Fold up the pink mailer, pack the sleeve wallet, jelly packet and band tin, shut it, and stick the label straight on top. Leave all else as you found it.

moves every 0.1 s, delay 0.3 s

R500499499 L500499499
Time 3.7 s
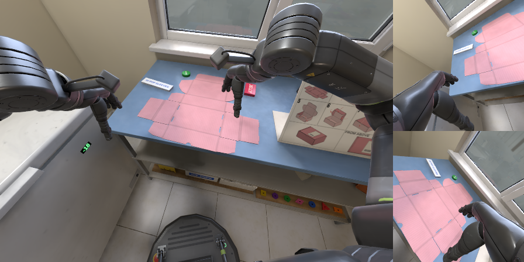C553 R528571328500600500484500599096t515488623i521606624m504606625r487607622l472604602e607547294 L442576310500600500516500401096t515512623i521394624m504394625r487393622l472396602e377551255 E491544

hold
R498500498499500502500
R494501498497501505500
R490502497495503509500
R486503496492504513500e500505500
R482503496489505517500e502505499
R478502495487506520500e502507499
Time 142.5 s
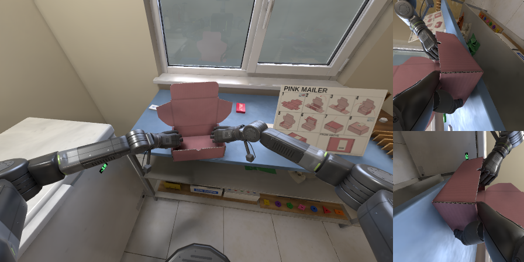C544 R528632366500577563400502497005t512541623i521562624m504562624r488563621l473564609e602584281 L469632358493575565401502487005t510460624i521441625m504439624r487439621l472439609e387580281 E506538

L498509505
hold
Rm501497498
hold
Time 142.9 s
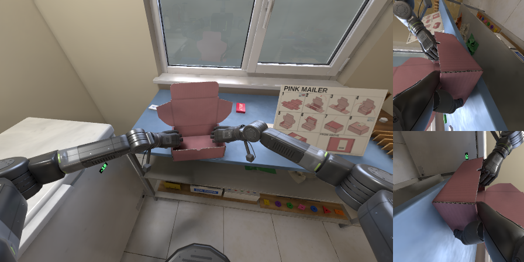C544 R528632366500577563400502497006t512541624i521563624m504562625r488563621l473564609e602584280 L469631359492575566401500488005t511460624i521440625m504439624r488439621l472439609e387579282 E506538

hold
Rm500497499 L500500501500500500500
hold
hold
hold
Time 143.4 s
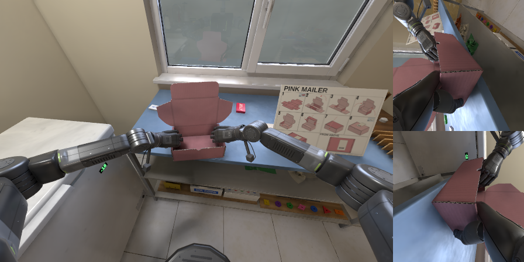C544 R528632366500577564400502497006t512540624i521563624m505562624r488563621l473564609e602584280 L469631359492575566401499489005t512460624i521440625m504439624r488439621l472440609e387579282 E506538

hold
L500499499500500500500
hold
hold
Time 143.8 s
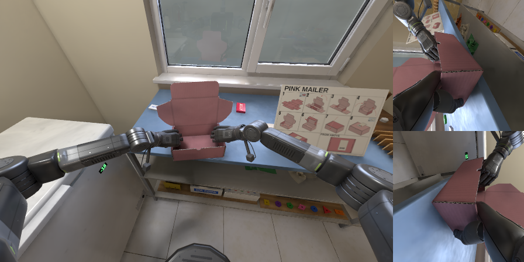C544 R528632365500577563400502497006t512540624i521563624m504562624r488563621l473564609e602584280 L469631358492575566401499489005t512460624i521440625m504439624r488439621l472440609e387579281 E506538

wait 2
Rt500509497i500499500 Lt502493498i500504499m500501500
Rt500511496 Lt499500500i500501500m500501500
Rt500512496i499498500m500496499 Lt500501500i500499500m500499500r500499500l500499500
Lt500501500i500498500m500498500r500498500l500498500
Rm500496498 Lt500502500i500498500m500497500r500497500l500497500
Lt500502500i500497500m500497500r500496500l500496500
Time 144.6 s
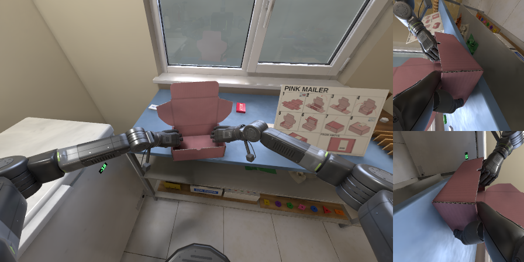C544 R528632365500577563400502497006t512541624i521562624m504562624r488563621l473564609e602584279 L469631358492575565401499489007t512461625i521439626m504439625r488439621l472440609e387578281 E506538

Lt501512499i500492499m500492500r500491500l500492500
Lt502517500i500487500m500486501r500488500l500489500
Lt502514500i500491500m500489501l500490500
Lt502508500i500497500m500496500r500496500
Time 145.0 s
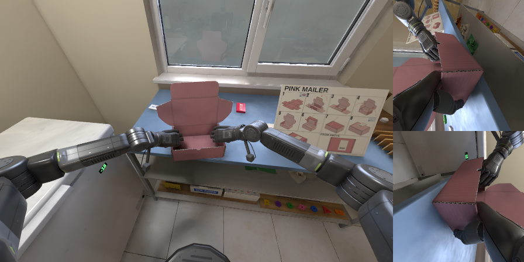C544 R528632365500577563400502497005t512541624i520562624m504562624r488563621l473564609e602584279 L469631358492575565401499489013t512463625i521436626m504435625r487435621l473435609e387578281 E506538

Rr499499500 Lm500502500r500501500l500498500
Lt501501500m500503500
hold
Rr500498499
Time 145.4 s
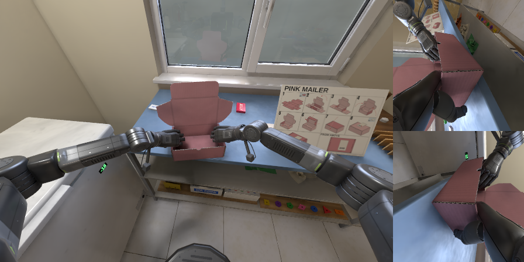C544 R528632365500577563400502497005t512541624i520562624m504562624r488563621l473564609e602584279 L469631358492575565401499489039t514479624i521426625m504424625r487424621l473424609e387578281 E506538

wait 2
Rt500512495 L500502500501500500500
L499506501502500501500
Ri501499500 L498508501503501502500t500495500i500505500m500505500r500504500l500505500
L497507501
Rt499512496 L497506501501500501500t500495500i500505500m500506500r500504500l500505500
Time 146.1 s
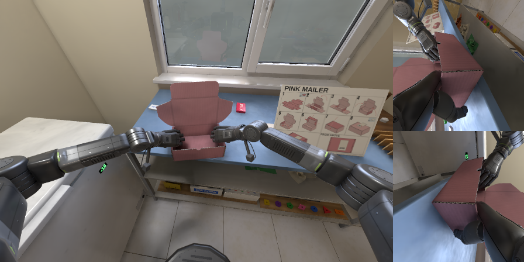C544 R528632365500577563400502497005t512541624i520562624m504562624r488562621l473564609e602584279 L469631358492575566401499489038t515480624i521427625m504427626r488426621l473424609e387579281 E506538

Rr500499500 Lt500496500i500505500m500506500r500504500l500505500
L497505500t500496500i500505500m500506500r500504500l500505500
L497504500t500496500i500505500m500506500r500504500l500505500
Lt500495500i500505500m500506500r500504500l500505500
